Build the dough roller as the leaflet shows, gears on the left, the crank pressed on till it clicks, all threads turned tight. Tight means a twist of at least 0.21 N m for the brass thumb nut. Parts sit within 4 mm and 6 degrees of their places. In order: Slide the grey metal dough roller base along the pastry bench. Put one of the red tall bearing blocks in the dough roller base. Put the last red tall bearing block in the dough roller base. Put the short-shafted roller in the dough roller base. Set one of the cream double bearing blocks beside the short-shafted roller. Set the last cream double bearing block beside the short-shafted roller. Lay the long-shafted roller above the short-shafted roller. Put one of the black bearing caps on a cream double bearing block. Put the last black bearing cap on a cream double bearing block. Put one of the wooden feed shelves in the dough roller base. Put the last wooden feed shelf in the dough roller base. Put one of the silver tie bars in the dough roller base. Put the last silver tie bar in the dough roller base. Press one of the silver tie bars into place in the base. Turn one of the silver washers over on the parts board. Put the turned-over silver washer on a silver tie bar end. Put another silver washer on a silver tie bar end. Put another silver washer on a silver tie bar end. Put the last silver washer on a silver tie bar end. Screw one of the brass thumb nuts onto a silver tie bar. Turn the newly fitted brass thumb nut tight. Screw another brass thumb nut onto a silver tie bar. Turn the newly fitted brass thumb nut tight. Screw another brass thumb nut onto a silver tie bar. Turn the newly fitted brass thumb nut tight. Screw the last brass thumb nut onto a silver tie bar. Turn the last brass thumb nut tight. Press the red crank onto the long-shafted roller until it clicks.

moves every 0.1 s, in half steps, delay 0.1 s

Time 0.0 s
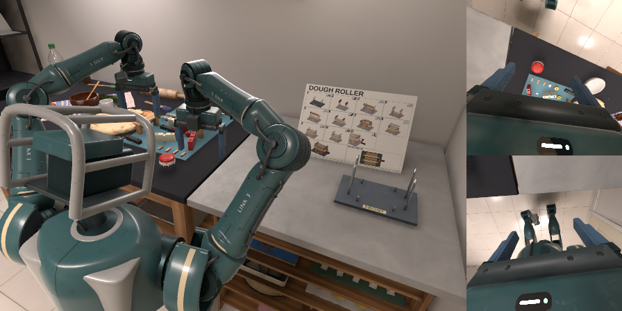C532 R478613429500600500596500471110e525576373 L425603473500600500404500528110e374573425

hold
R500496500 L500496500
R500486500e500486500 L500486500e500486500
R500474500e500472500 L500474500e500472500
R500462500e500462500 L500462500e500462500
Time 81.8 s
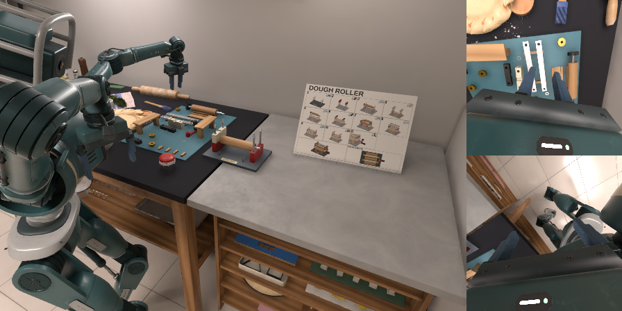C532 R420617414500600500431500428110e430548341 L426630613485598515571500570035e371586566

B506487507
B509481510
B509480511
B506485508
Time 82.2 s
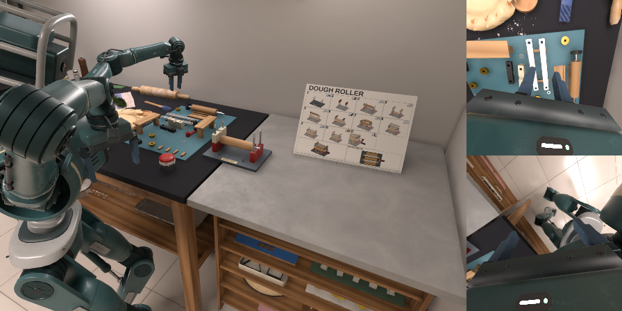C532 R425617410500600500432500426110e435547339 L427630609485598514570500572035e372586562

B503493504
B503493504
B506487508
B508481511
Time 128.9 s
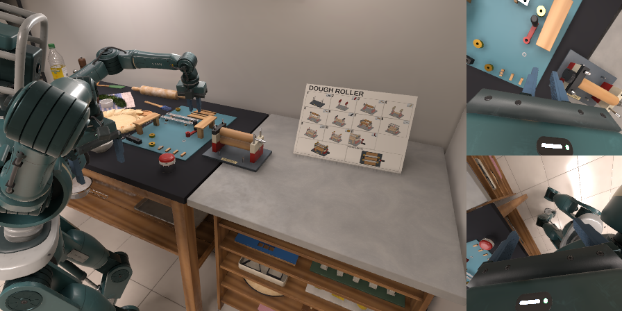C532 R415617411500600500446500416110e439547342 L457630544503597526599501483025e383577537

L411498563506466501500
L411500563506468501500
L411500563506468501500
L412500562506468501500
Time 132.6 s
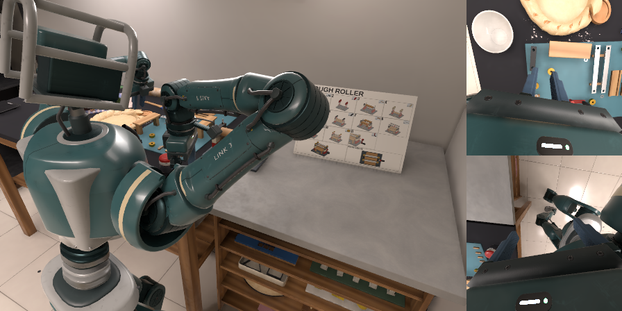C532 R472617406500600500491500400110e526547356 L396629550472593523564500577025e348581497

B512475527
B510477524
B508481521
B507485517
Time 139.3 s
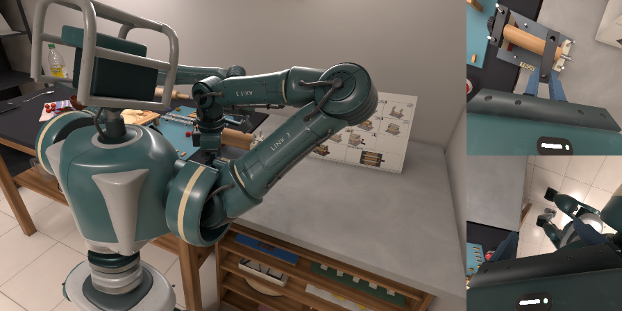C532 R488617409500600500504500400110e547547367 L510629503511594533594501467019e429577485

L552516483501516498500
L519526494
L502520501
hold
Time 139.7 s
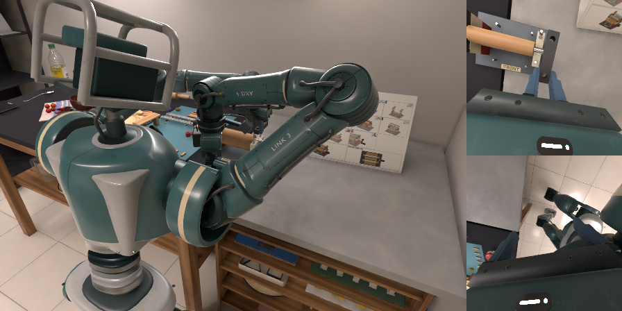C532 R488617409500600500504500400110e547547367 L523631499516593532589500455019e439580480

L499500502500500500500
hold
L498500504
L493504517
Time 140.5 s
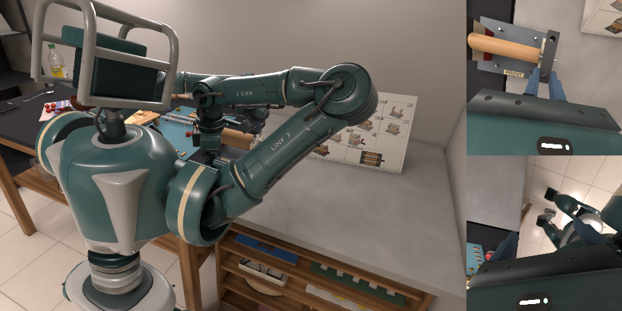C532 R488617410500600500504500400110e547547367 L520635505516593532589500454019e437582482

hold
hold
L500506500
L500510500
L500512500
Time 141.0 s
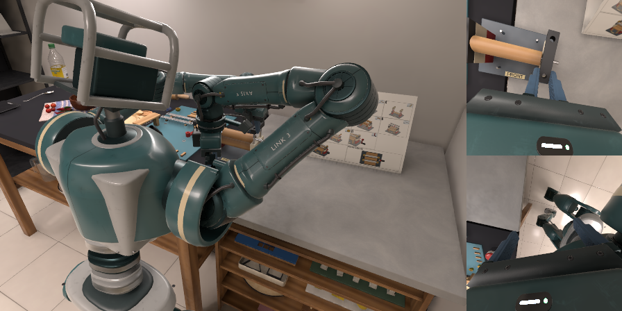C532 R488617409500600500504500400110e547547367 L520635506516593532589500454019e436583483

L500510500
L500508500
hold
hold
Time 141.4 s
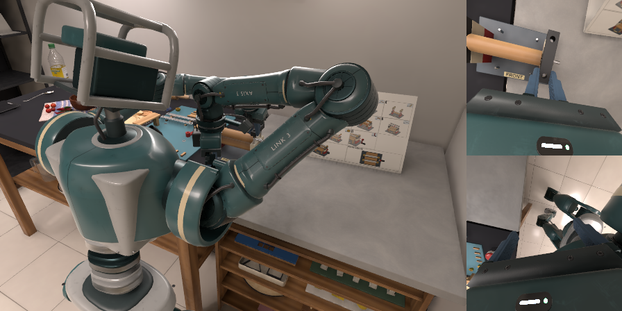C532 R488617409500600500504500400110e547547367 L520638506516593532589500454019e436584483

hold
L500506500
L500514500
L500518500
L500514500
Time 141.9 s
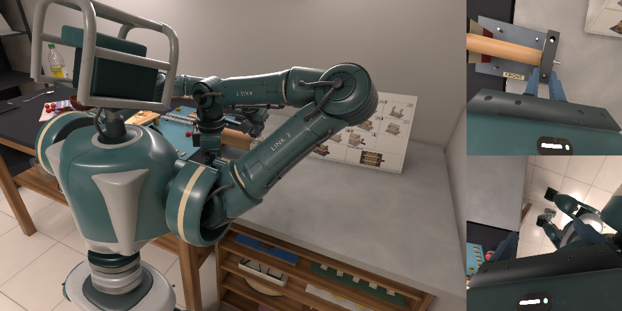C532 R488617409500600500504500400110e547547367 L520639506516593532589500454019e436584483

L498508499
hold
hold
L500500500
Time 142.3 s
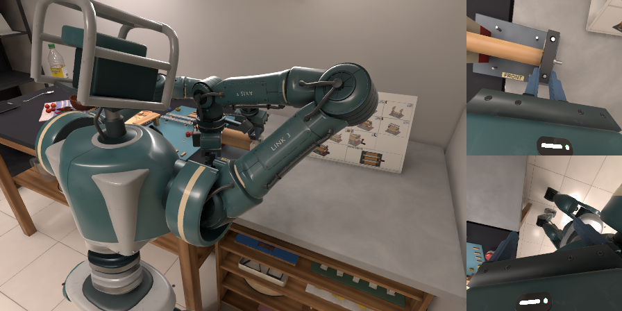C532 R488617409500600500504500400110e547547367 L520641506516593532589500454019e436585484

L500502500
L500508500
L500514500
L500518500
L500518500
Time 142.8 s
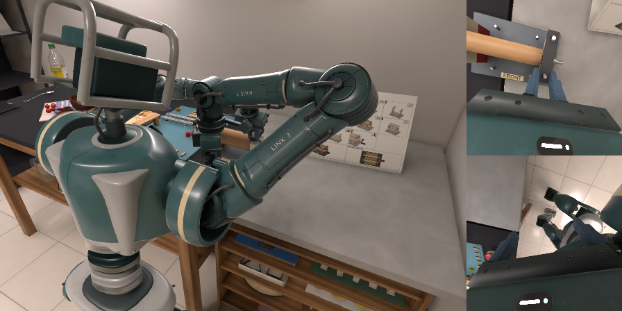C532 R488617409500600500504500400110e547547367 L520643506516593532589500454019e436586484

L500516500
L500514500
L500510500
hold
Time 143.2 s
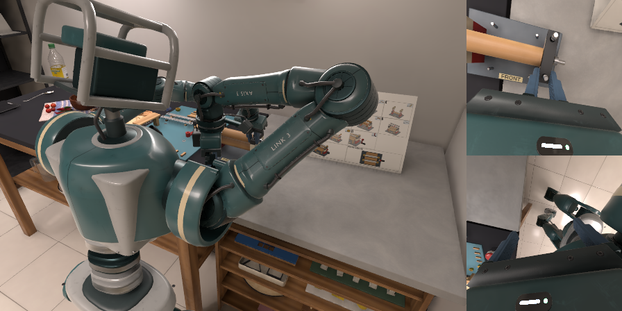C532 R488617409500600500504500400110e547547367 L520647506516593532589500454019e436588484

hold
L500502500499500502515
hold
hold
hold
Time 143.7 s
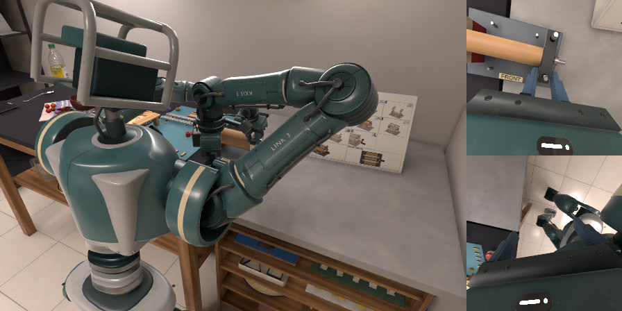C532 R488617409500600500504500400110e547547367 L520647506516594532589501454025e437588484

hold
hold
L500478500
L500454500
L499432502
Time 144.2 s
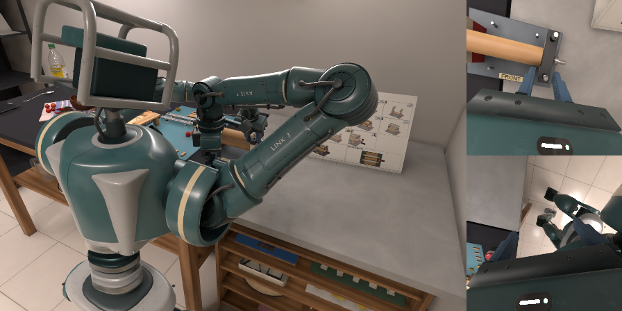C532 R488617409500600500504500400110e547547367 L520647506515594532589501454034e437587484

L491426504
L464440521498502499500
L431462540e431470531
L413484551497500501500
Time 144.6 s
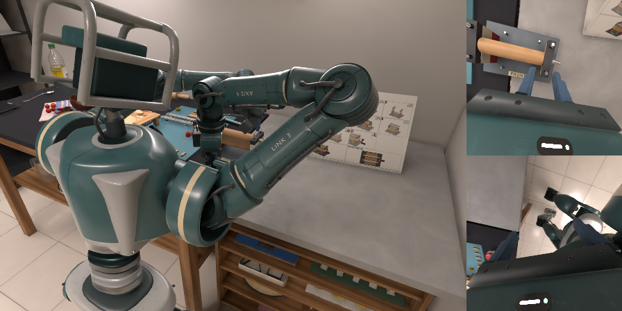C532 R488617409500600500504500400110e547547367 L517631508516594531589500454034e433581485

L411496552
L408502552499502502500
L409500551499502502500
L408500552496502503500
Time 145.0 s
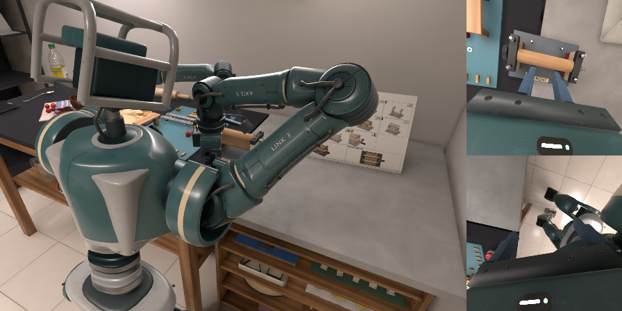C532 R488617409500600500504500400110e548547366 L497629519516594530588500453034e414578492

L408500552
L409500551
L408500552499500502500
L411500552496502503500
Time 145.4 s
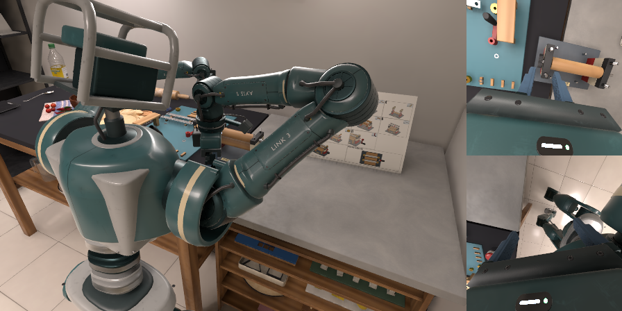C532 R488617409500600500504500400110e548547366 L477629530516595529588500452034e396580496

L411500552
L408500552e439504494
L408502552499502502500
L411500552
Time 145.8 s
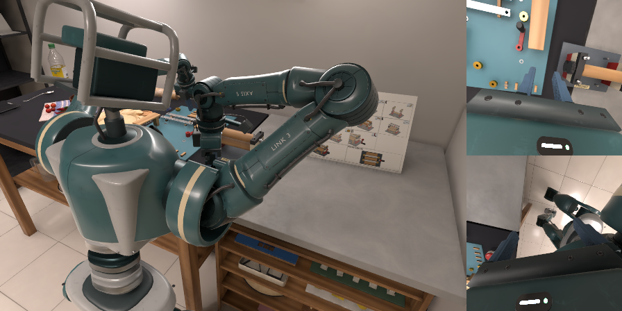C532 R488617409500600500504500400110e548547366 L457629542515595527587500452034e381582495

L408500552497500501500
L409500551497500501500
L408500552
L408500552499502502500
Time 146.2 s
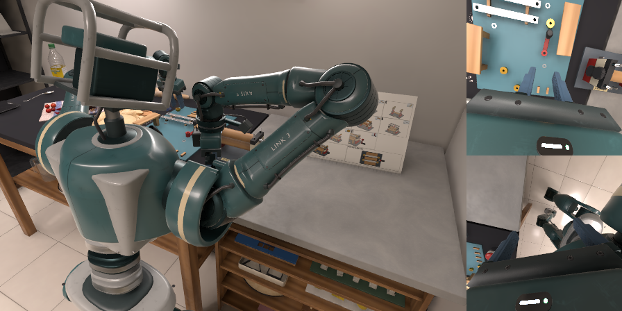C532 R488617409500600500504500400110e548547366 L437629553515596525587500451034e371585493

L409500551
L408500552499502502500
L410500553
L411502552497500501500
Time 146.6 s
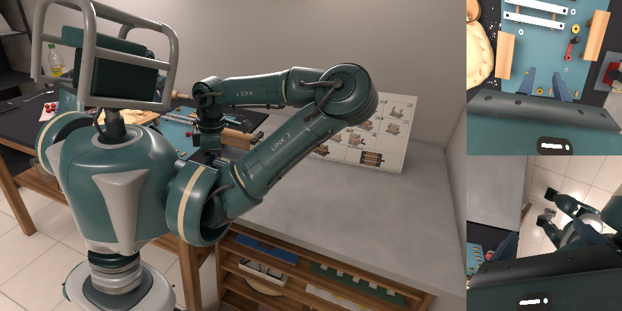C532 R488617409500600500504500400110e547547366 L417629565514596524586500449034e365587492

L412504550497500501500
L423522545499502502500
L440544536
L466562520
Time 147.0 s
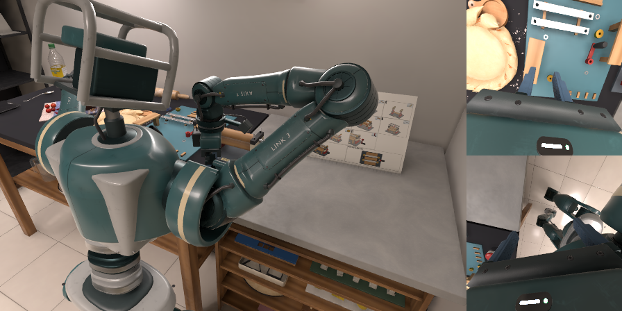C532 R488617409500600500504500400110e547547366 L398631575514597522586499449034e367589493

L488570509
L498558504e496516503
L500538500
L501518498
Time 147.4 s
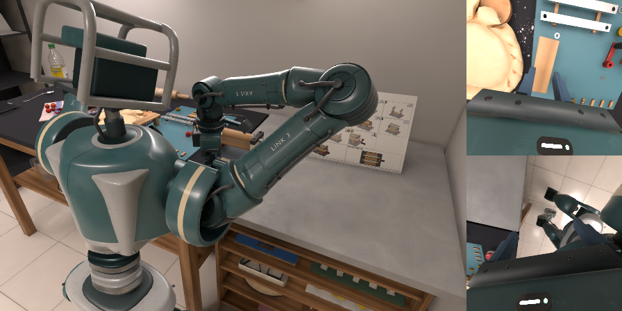C532 R488617410500600500504500400110e547547366 L394645578513597522586500448034e367594494

hold
hold
L500500500
L500504500500500500528
L502520505499500502500
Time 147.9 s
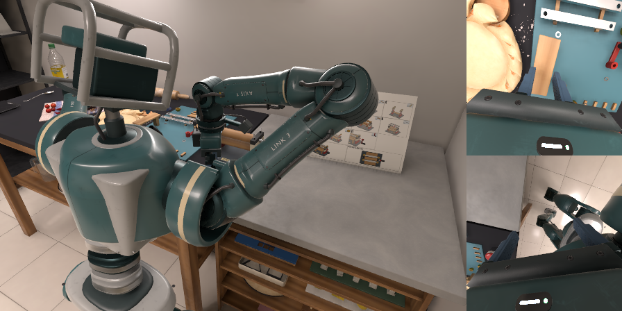C532 R488617409500600500504500400110e547547367 L394647578513596523586500448034e366595494

L502536508
L503536506
L501530503
L500524500
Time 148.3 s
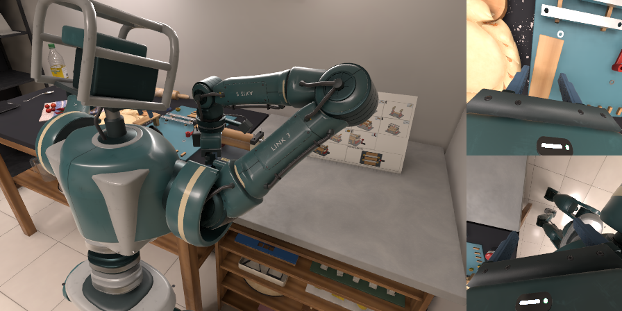C532 R488617410500600500504500400110e547547367 L394653579513597522586501448062e368598495

L500522500
L500512500
hold
hold
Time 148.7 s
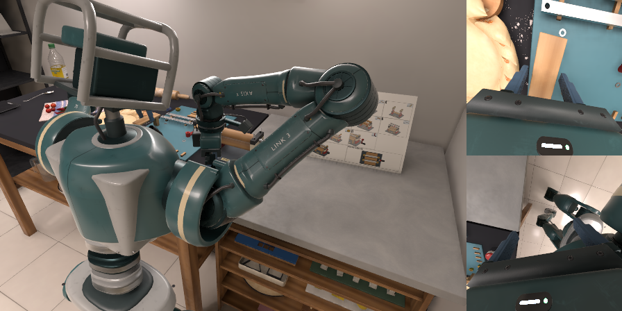C532 R488617409500600500504500400110e547547366 L394657579513597522586501448062e369599495

L500500500500500500460
L500500500500500500460
L500500500500500500460
L500500500500500500460
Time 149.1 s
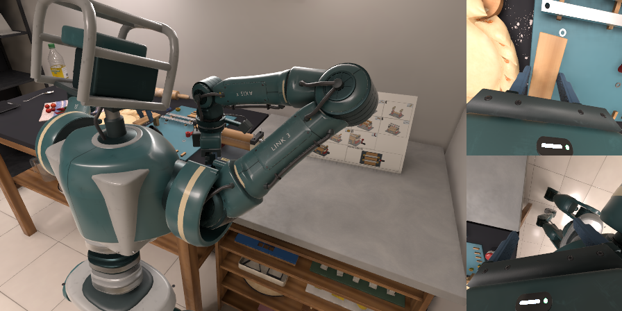C532 R488617409500600500504500400110e547547367 L394657579513597522586501448048e368599495

L500500500500500500490
L500500500500500500490
L500500500500500500490
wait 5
L500478500
L500456500
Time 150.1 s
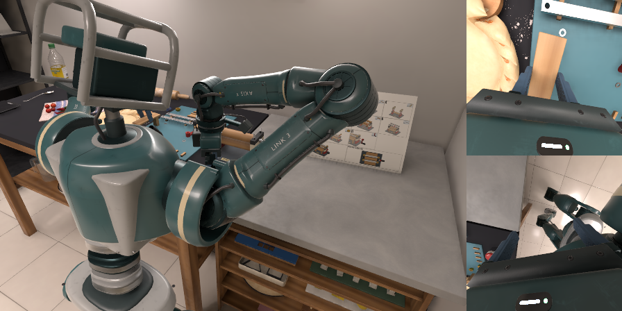C532 R488617409500600500504500400110e547547367 L394657579513597522586501448047e368599495

L501436498
L501424498
L500410500
L502398501
